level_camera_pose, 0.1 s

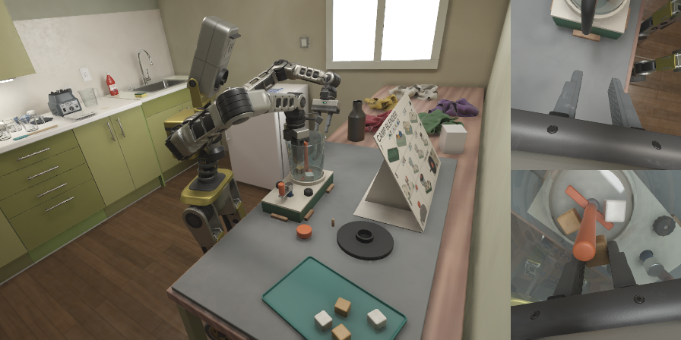R 102 486 984, 0 100 0, 33 0 -94, 29. L 228 462 1173, -29 86 -42, -82 0 57, 33. Base. Camera 1589, -5 47 88, 99 12 0
R525622496500600500533500406029 L557615543471586458418500557033 B500500500

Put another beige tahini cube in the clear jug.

R526622496500600500533500406041
